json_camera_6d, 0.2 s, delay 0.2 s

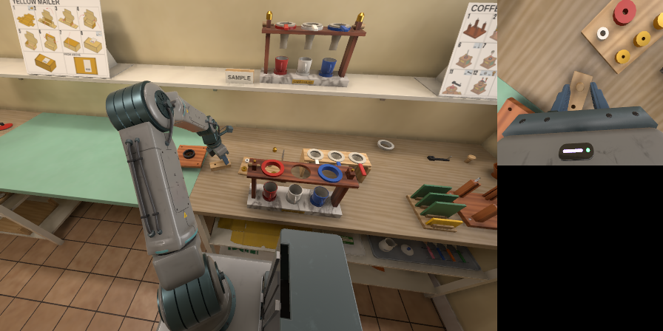R -120 -29 899, 22 55 80, 62 56 -55, 38. Base. Head -83 46. Camera 1533, 0 -70 -72
{"arm": {"position": [-0.120, -0.029, 0.899], "rotation": [0.757, -0.615, 0.220, 0.616, 0.561, -0.552], "gripper": 0.038}, "base": [0.000, 0.000, 0.000], "head": [-1.449, 0.800]}

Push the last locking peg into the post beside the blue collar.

{"arm": {"position": [-0.120, -0.029, 0.899], "rotation": [0.757, -0.615, 0.220, 0.616, 0.561, -0.552], "gripper": 0.000}, "base": [0.000, 0.000, 0.000], "head": [-1.448, 0.800]}
